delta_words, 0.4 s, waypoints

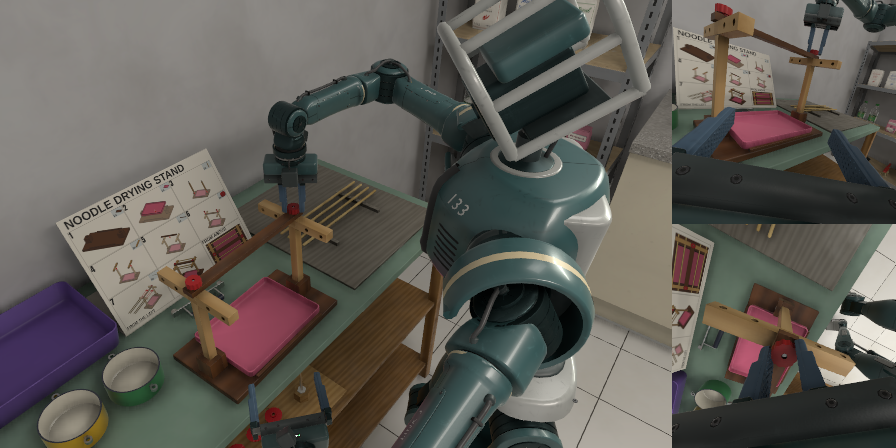R -101 656 937, -1 100 0, 100 1 1, 27. L -101 809 578, -23 -12 97, 97 3 23, 110. Base. Camera 932, -1 60 80, 100 1 0

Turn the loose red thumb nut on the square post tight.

R right 0 open 14 L right 0 tipaway 0 B500500500
